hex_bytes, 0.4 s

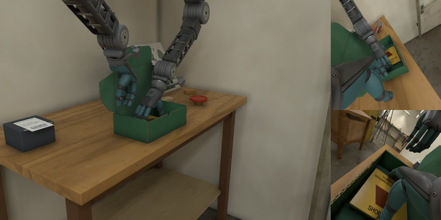R -47 399 1101, -1 100 -2, -57 -2 -82, 96, tips 15 -22 117, 21 115 119, 4 114 122, -13 113 118. L -132 272 955, -17 97 -19, -36 -24 -90, 45, tips 14 -16 124, 21 -76 125, 4 -77 126, -13 -77 121. Base. Camera 419, 0 30 96, 100 -1 0

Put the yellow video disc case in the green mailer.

7F980485980080080000080080080080080080080080080080080080080080080080080080086A800800800800800800800800800800800800800800800
